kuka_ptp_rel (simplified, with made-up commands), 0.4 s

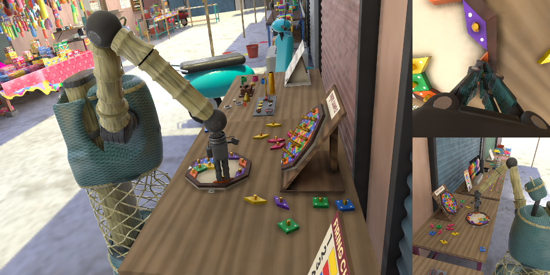R joints 165 26 -16 126 -35 -37 -6, 530 -452 46, -1 0 -100, 20 -98 0, 6. Torso joints 460. Base. Camera 621 -1534 707, -11 91 -41, 99 5 -15

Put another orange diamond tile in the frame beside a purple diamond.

PTP_REL {A1 -0.18, A2 0.17, A3 -0.06, A4 -0.05, A5 -0.04, A6 0.16, A7 -0.06}
GRIP(20.9)
